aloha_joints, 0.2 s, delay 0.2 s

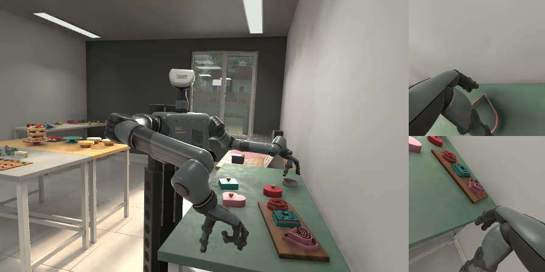R joints 79 63 -84 70 131 -57 -60, 665 -258 105, -1 -1 -100, 36 93 -1, 85, tips 17 -4 123, 28 97 125, 6 97 124, -13 40 67. L joints -37 55 29 117 26 -83 77, 318 655 86, 2 1 -100, -19 -98 -2, 96, tips 17 11 122, 28 -100 125, 6 -105 125, -13 -40 66. Torso joints 667. Base. Camera 1103 -687 481, -77 62 -13, 62 78 5
[-0.647, 0.952, 0.514, 2.044, 0.461, -1.451, 1.345, 1.00, 0.017, 0.011, 0.122, 0.028, -0.100, 0.125, 0.006, -0.105, 0.125, -0.013, -0.040, 0.066, 1.384, 1.097, -1.473, 1.223, 2.289, -0.987, -1.039, 0.89, 0.017, -0.004, 0.123, 0.028, 0.097, 0.125, 0.006, 0.097, 0.124, -0.013, 0.040, 0.067, 0.667, 0.000, 0.000, 0.000]

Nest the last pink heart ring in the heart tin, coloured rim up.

[-0.644, 0.934, 0.473, 1.991, 0.418, -1.442, 1.411, 1.00, 0.017, 0.011, 0.123, 0.029, -0.104, 0.124, 0.006, -0.105, 0.124, -0.013, -0.040, 0.066, 1.383, 1.097, -1.473, 1.223, 2.289, -0.986, -1.039, 0.89, 0.017, -0.004, 0.123, 0.029, 0.097, 0.125, 0.006, 0.097, 0.124, -0.013, 0.040, 0.066, 0.668, 0.000, 0.000, 0.000]
